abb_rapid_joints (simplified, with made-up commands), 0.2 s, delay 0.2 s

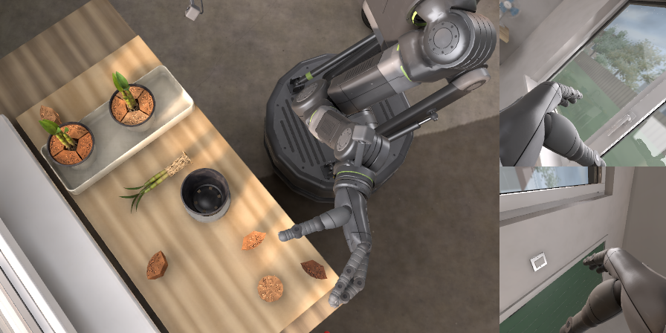R joints 28 20 -31 116 -63 -49 42, 568 -200 340, 88 -47 -11, 27 29 92, 96, tips 15 -12 123, 21 106 124, 4 106 125, -13 107 122, -28 104 102. L joints 40 -11 39 137 -21 -54 60, 413 503 427, 95 30 4, 30 -93 -19, 96, tips 15 12 123, 21 -106 124, 4 -106 125, -13 -107 122, -28 -104 102. Torso joints 290. Base. Camera 527 559 1239, -9 -27 -96, -94 33 0
T_ROB_R: MoveAbsJ [27.7,20.5,-30.9,116.4,-63.2,-49.3,42.3], v10, fine, tool0;
T_ROB_R: g_MoveTo 96.0;
T_ROB_R: Set_thumb [15.0,-12.1,123.1];
T_ROB_R: Set_index [21.1,105.7,124.2];
T_ROB_R: Set_middle [3.9,106.3,125.3];
T_ROB_R: Set_ring [-12.5,106.7,121.6];
T_ROB_R: Set_little [-28.2,104.4,102.2];
T_ROB_L: MoveAbsJ [39.7,-10.9,39.4,137.3,-21.1,-53.8,60.3], v10, fine, tool0;
T_ROB_L: g_MoveTo 96.0;
T_ROB_L: Set_thumb [15.0,12.0,123.1];
T_ROB_L: Set_index [21.1,-105.6,124.2];
T_ROB_L: Set_middle [4.0,-106.2,125.3];
T_ROB_L: Set_ring [-12.6,-106.9,121.5];
T_ROB_L: Set_little [-28.1,-104.4,102.2];
Set_torso [289.6];
Set_base [0.0,0.0,0.0];

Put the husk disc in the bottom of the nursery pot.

T_ROB_R: MoveAbsJ [29.0,16.9,-33.0,115.8,-50.1,-71.1,73.5], v200, fine, tool0;
T_ROB_R: Set_thumb [14.9,-12.0,123.1];
T_ROB_R: Set_ring [-12.6,106.7,121.6];
